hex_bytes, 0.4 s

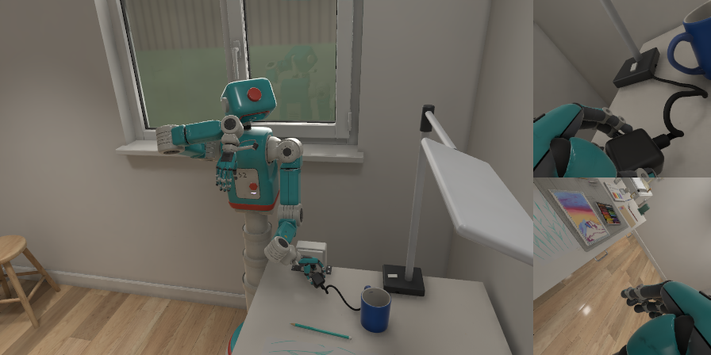R -129 452 988, 0 100 0, -24 0 -97, 63, tips 10 -8 81, 14 69 82, 3 70 83, -8 70 80, -19 69 68. L 111 761 926, 33 91 -23, -85 19 -48, 30, tips 10 -9 82, 15 -49 83, 3 -49 83, -6 -26 38, -14 -27 35. Camera 827, -2 41 91, 100 6 0

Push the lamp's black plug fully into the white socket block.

8068018008008008000008008008008008008008008008008008008008008008007607EB74A7B53D5B83C21800800800800800800800800800800800800800800800
